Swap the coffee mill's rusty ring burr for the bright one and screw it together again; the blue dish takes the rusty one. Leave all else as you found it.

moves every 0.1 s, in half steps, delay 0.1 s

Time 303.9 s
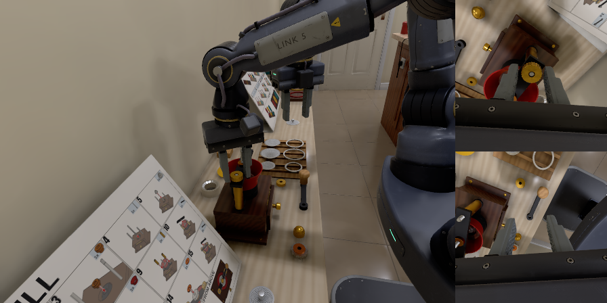C530 R538568401500600500597500523042e611489422 L498583361500600500404500473035e570499341

R501500496 L500498497500616500500
L501500499500616500500
R501498499 L501498499501616499500
L501498499501616499500
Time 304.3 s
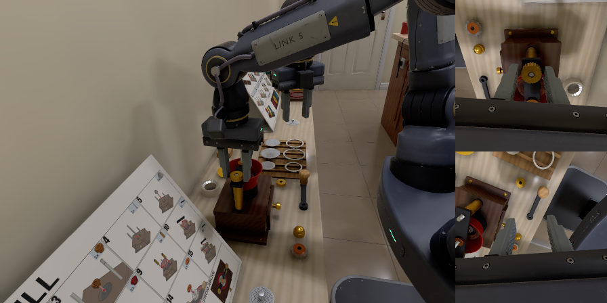C530 R538568400500600500597500523042e611489422 L498583361500600499406500535035e568498334

L501498499500616500500
L503500500500618500500
L503498500500618500500
L501498499500616500500
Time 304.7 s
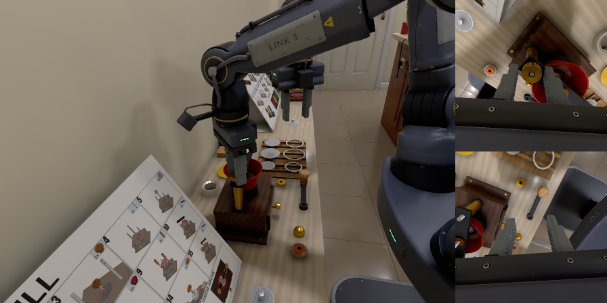C530 R538568400500600500597500523042e611489422 L498583361500600500463500593035e564498327

L501498499500616500500e487502478
L503500500500618500500
L501500501500616500500
L501500499500616500500
